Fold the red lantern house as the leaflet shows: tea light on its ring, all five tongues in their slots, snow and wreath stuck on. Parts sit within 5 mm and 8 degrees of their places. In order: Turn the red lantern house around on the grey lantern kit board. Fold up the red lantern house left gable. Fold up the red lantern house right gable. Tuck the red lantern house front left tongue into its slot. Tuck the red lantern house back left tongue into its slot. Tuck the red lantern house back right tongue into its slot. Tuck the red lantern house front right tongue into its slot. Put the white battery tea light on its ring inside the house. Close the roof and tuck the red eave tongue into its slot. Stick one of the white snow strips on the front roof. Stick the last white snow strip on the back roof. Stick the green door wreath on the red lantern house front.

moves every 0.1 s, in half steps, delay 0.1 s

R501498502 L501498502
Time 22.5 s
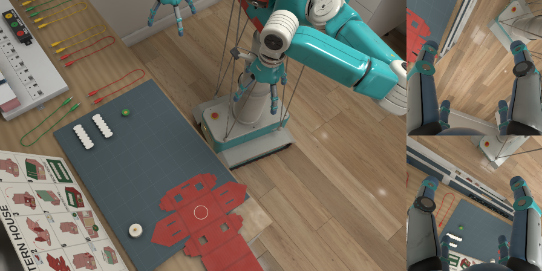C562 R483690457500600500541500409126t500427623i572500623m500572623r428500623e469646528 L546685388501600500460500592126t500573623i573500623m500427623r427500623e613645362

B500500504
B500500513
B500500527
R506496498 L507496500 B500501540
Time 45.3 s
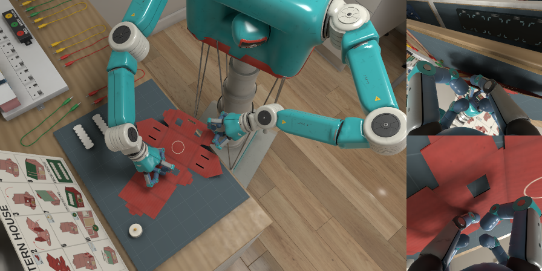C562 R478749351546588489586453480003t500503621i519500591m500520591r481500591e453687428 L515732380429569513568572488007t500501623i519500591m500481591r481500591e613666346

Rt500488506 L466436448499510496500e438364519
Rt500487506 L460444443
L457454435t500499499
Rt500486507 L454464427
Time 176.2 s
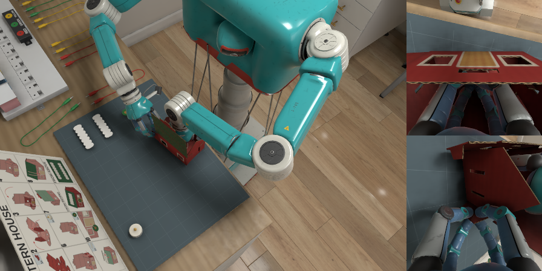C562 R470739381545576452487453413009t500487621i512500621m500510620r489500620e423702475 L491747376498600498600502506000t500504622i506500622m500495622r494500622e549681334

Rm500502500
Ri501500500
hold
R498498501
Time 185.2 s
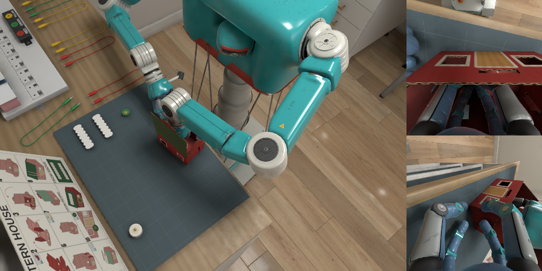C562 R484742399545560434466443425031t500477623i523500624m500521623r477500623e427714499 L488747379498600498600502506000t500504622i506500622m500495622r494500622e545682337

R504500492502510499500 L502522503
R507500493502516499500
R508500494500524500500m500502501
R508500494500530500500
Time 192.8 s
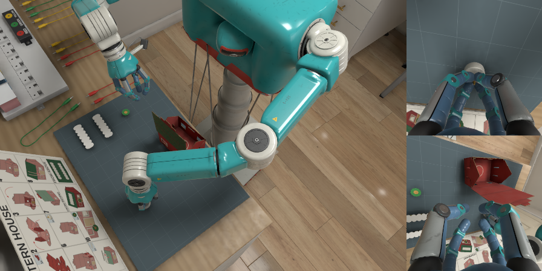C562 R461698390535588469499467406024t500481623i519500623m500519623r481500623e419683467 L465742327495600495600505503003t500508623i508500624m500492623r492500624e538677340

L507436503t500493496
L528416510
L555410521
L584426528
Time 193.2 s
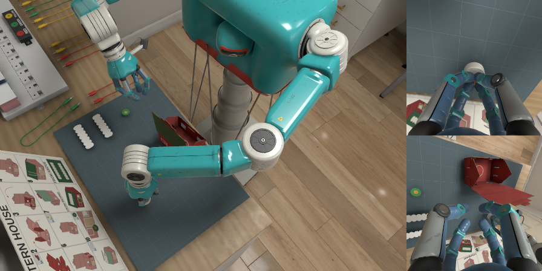C562 R461698390535588469499467406024t500481623i519500623m500519623r481500623e419683467 L467731328495600495600505503003t500508623i508500623m500492623r492500624e542672336

L601444536501500502500e597468450
L610456542e599470458
L613456543
L612458546
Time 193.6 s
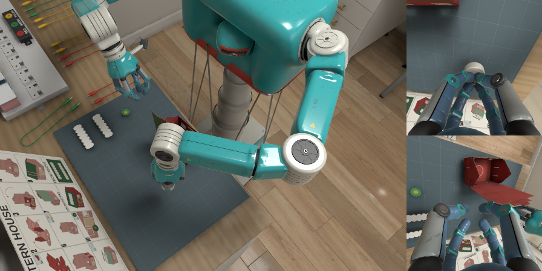C562 R462698390535588469499467406024t500481623i519500623m500519623r481500623e419683467 L490718336494600495600506502003t500508623i508500623m500492623r492500624e567663325

L605458550
L586468575
L556476599
L513486609
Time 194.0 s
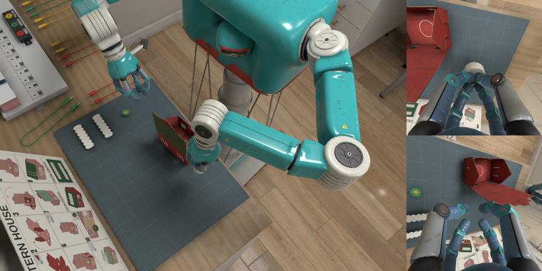C562 R462698390535588469499467406024t500481623i519500623m500519623r481500623e419683467 L509711347494600495600506503003t500508623i508500623m500492623r492500624e579659323

L471492608e412498515
L438502599e385502529
L421508584
L432522560
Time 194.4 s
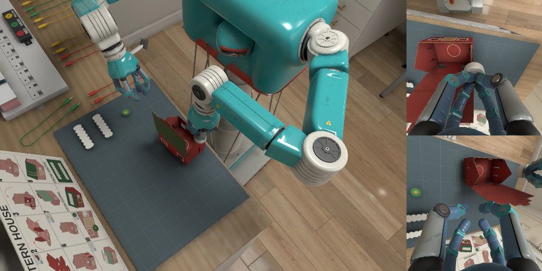C562 R461698390535588469499467406024t500481623i519500623m500519623r481500623e419683467 L505710369495600495600505503003t500508623i508500623m500492623r492500624e563659326

L454530535
L478522517
hold
Li489501494r512501493
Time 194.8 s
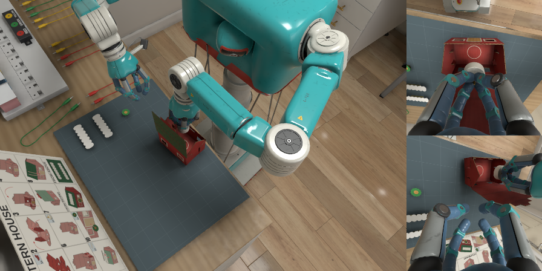C562 R461698390535588469499467406024t500481623i519500623m500519623r481500623e419683467 L494715378495600495600505503003t500508623i508500623m500492623r492500624e550662331

hold
hold
hold
L499522498
L497546495499500498500
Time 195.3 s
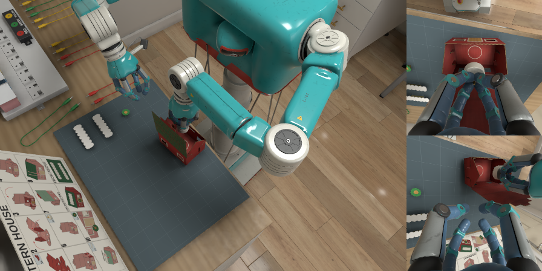C562 R461698390535588469499467406024t500481623i519500623m500519623r481500623e419683467 L493716378495600495600506503003t500508623i508500623m500492623r492500624e550663331

L497564495
L498570497
L500570500
L500564500
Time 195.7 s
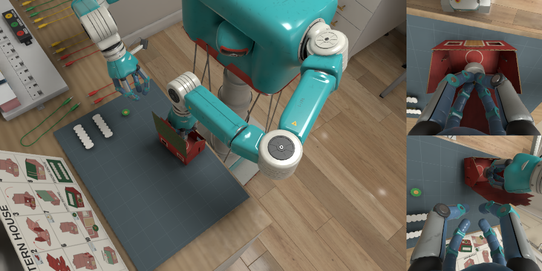C562 R461698390535588469499467406024t500481623i519500623m500519623r481500623e419683467 L493732376496600495600504503003t500508623i508500623m500492623r492500624e550672332

L501552502
L501536502
L503522501
L503512501
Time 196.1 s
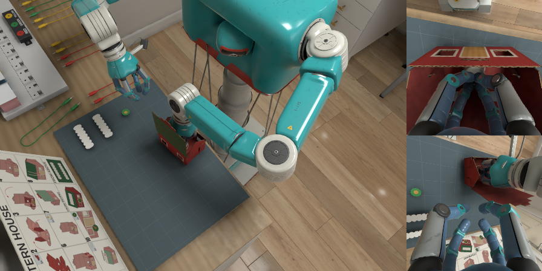C562 R461698390535588469499467406024t500481623i519500623m500519623r481500623e419683467 L493740376496600495600505503003t500508623i508500623m500492623r492500624e550677333

L501508502
L501504502
Li489501494r511501494
L503500501i489501494r511501494
Li489501494r512501494
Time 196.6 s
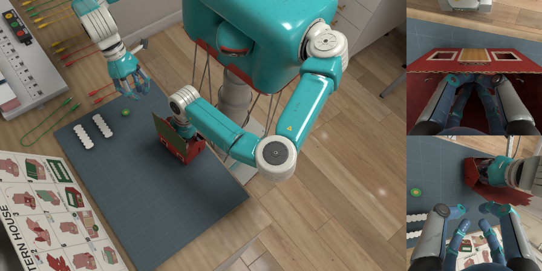C562 R461698390535588469499467406024t500481623i519500623m500519623r481500623e419683467 L493742376495600495600505503003t500508623i508500623m500492623r492500624e550679333

Lt500494497i489501494r512501494
Lt500495498i492501496m500508496r509501496
Lt500498499i497500498m500503498r503500498
Lt500501500i501500500m500499500r499500500
Lt500502500i502500500m500498500r498500500
Lt500503500i503500500m500497500r497500500
L501500502t500504500i504500500m500496500r496500500
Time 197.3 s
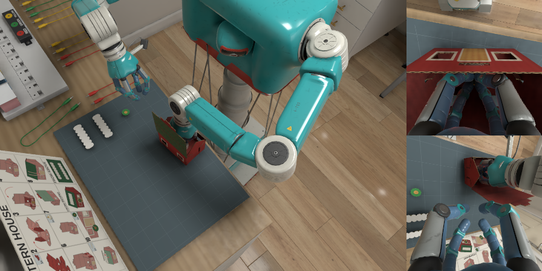C562 R461698390535588469499467406024t500481623i519500623m500519623r481500623e419683467 L493742376495600495600505503006t500510623i510500624m500490623r490500624e550679333

Lt500507500i508500500m500492500r492500499
Li506500500m500494500r494500500
Li505500500m500496500r496500500
Li502500500
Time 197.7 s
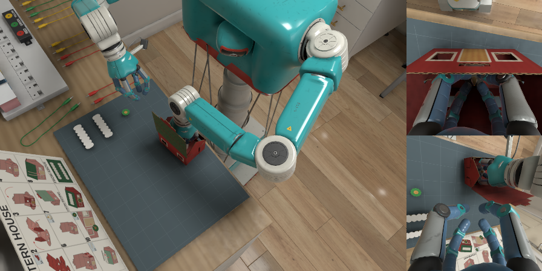C562 R461698390535588469499467406024t500481623i519500623m500519623r481500623e419683467 L493743376495600495600505503019t500516623i516500623m500484623r484500623e550679333

hold
hold
L501496502
L501488502
R501498502500502500500 L501476502
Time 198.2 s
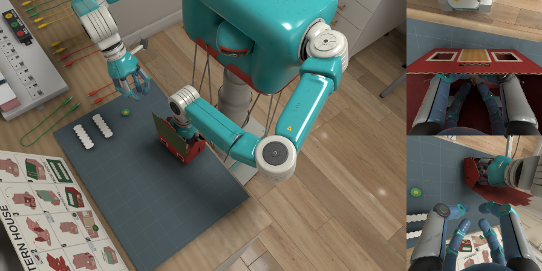C562 R461698390535588469499467406024t500481623i519500623m500519623r481500623e419683467 L493742377495600495600505502021t500517623i517500623m500483623r483500624e550678333

R502494499506512494500 L502454499
R501492494510524486500 L502434499
R502490489513536477500 L503428501e498452494
R501488487517546472500 L510428501
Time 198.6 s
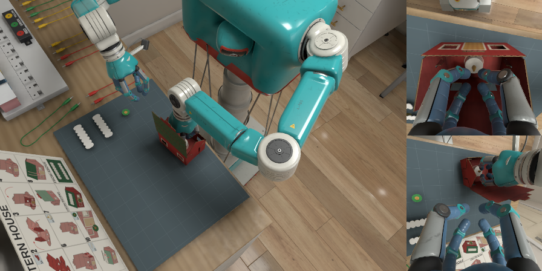C562 R462698389538587469485473405024t500481623i519500623m500519623r481500623e419683467 L493732376495600495600505502021t500517623i517500623m500483623r483500624e550674332

R502488489521548470500 L527422490
R504488488521548470500 L544416473
R504486485519548471500 L559420459
R503486486518550469500 L565428450
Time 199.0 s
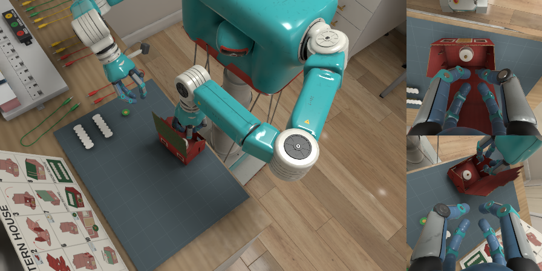C562 R462695386545583467449494414024t500481623i519500623m500519623r481500623e420684466 L499716372495600495600505503021t500517623i517500623m500483623r483500624e555663329

R504488488518550469500 L562428445
R504488488521548470500 L552428444501500502500
R502488489521548470500 L516436456514502510500
R504488488519550471500 L477450472529502522500
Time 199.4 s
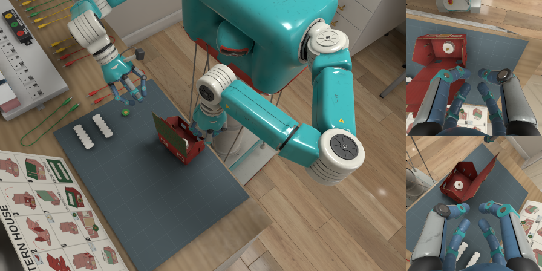C562 R463693383550577461423520439024t500481623i519500623m500519623r481500623e420686466 L511701361493600496600507502021t500517623i517500623m500483623r483500624e573654324

R504488488519550471500 L442464488539502529500
R504488488519546471500 L426476496541502533500
R502490492515538476500 L432484502536500529500
R501492494509528482500 L452488503527500523500
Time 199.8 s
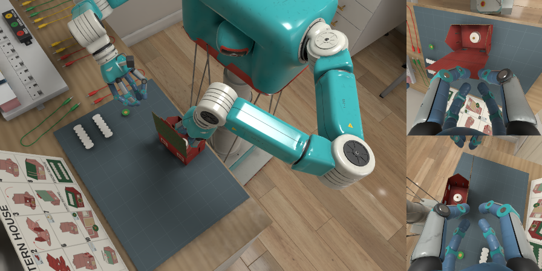C562 R463691380552572454414544473024t500481623i519500623m500519623r481500623e421687466 L498694359473593524596526506021t500517623i517500623m500483623r483500624e579658323

R501494497505516489500 L476492504513500513500
L492496503
R503496501
hold
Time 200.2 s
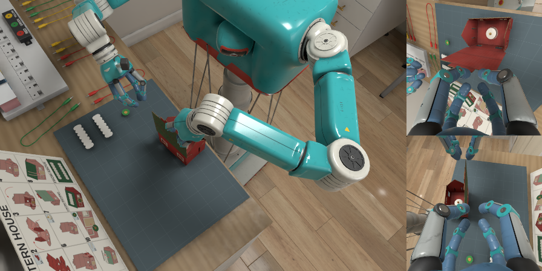C562 R463690379552571451415550483024t500481623i519500623m500519623r481500623e421688466 L493693359466588532594533508021t500517623i517500623m500483623r483500624e579662323

hold
hold
L504498502
hold
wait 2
